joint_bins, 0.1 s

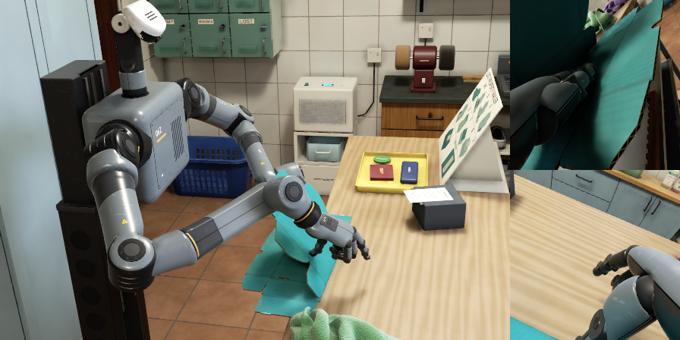R joints 29 58 -37 121 39 -67 68, 580 -159 910, 2 29 -96, 100 -8 0, 74, tips 17 -16 119, 29 105 124, 6 44 75, -13 40 67. L joints 20 60 -57 124 38 -24 10, 464 46 796, 19 -28 -94, -47 81 -34, 28, tips 58 -103 74, 33 -143 96, 6 -153 101, -22 -143 98. Torso joints 613. Base. Camera 748 -1454 1688, -24 89 -39, 97 24 -5

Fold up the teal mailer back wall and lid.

130 126 123 127 122 125 129 199 128 128 128 128 128 128 128 128 128 128 128 128 128 128 128 128 128 128 128 36 128 128 128 128 128 128 128 128 129 128 127 127 128 128 128 128
